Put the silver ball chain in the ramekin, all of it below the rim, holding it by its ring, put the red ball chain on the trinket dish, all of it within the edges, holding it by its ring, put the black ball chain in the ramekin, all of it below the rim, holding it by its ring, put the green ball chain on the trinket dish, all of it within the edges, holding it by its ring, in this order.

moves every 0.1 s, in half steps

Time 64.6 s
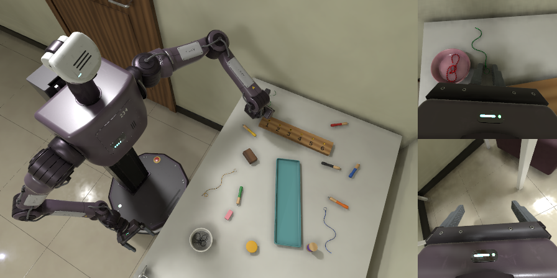C562 R412857293557573462424528441110e328746311 L568792448546572553576500435018e500700462

hold
L496502500500500502497
hold
L498502500498500500497
hold
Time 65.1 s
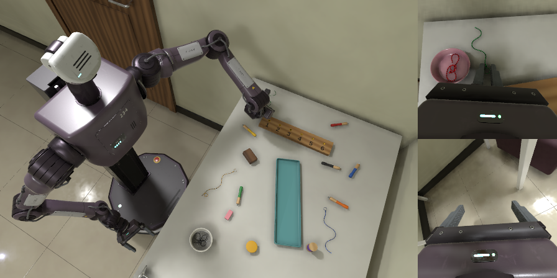C562 R412857293557573462424529441110e328746311 L568792448546572552576499435014e500700462

L496502500500500502500
hold
hold
L496502500500500500496
L496502500500500500509e494512505
Le489522511
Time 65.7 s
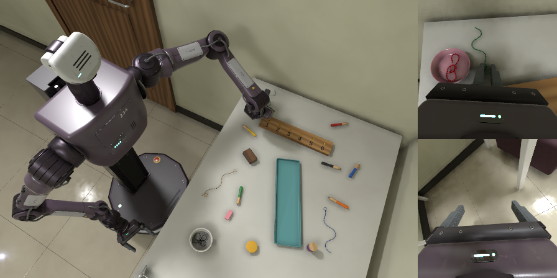C562 R412857293557573462424528441110e328746311 L568792447546571553576500435013e499701462

Le489522511
R498500500 Le489524509
Le489522509
Le489522509
L498502500e489524507
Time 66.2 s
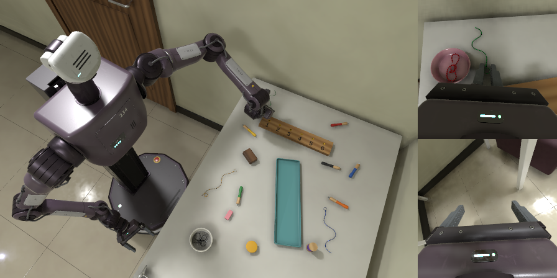C562 R412857293557573462424529441110e329746311 L567792447546571553576500435014e496706465

Le489524507
Le487524507
Le485528508
Le486526505
Le486526505
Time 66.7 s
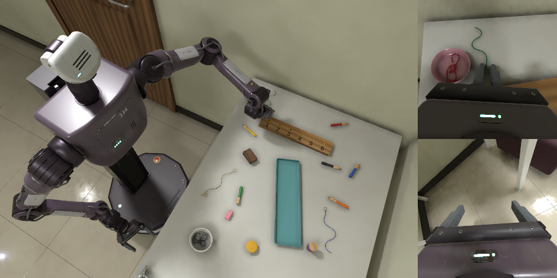C562 R412857293557573462424529441110e329746311 L567792448546572553576500435014e492713467

Le482530506
Le482530504
Le482530504
Le480532502
Le478534502
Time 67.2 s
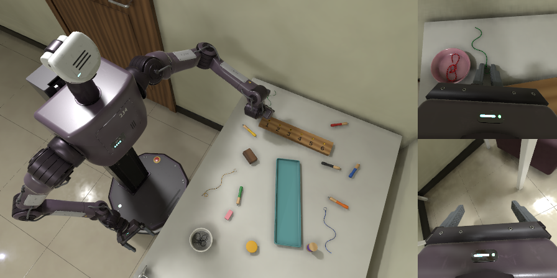C562 R412857293557573462424529441110e329746311 L567792448546572553576500435014e488721468

Le476536500
Le476534500
Le474532500
L500500498e476532500
Le476532498
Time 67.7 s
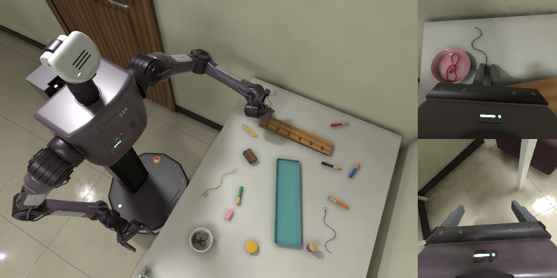C562 R412857293557573462424529441110e329746311 L567792448545572553576500435014e481730468

Le474532499
L498500500e472526501
Le474522500
Le476520500
Le478520500
